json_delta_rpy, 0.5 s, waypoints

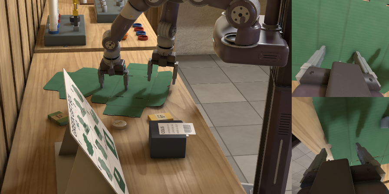R 352 -15 842, 6 -6 -100, 100 1 6, 94. L 546 35 818, 0 -25 -97, -100 1 0, 93. Base. Camera 158 1744 1568, 13 -90 -42, -99 -16 2

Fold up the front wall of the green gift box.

{"right": {"position": {"x": -1.5, "y": -36.9, "z": -17.6}, "rotation": {"roll": 0.1, "pitch": 0.1, "yaw": -0.1}}, "left": {"position": {"x": -4.2, "y": -1.0, "z": -12.0}, "rotation": {"roll": -0.1, "pitch": 0.1, "yaw": -0.1}, "grip": 1.00}, "base": {"forward": -0.1, "left": 0.0, "turn_left": 0.0}}
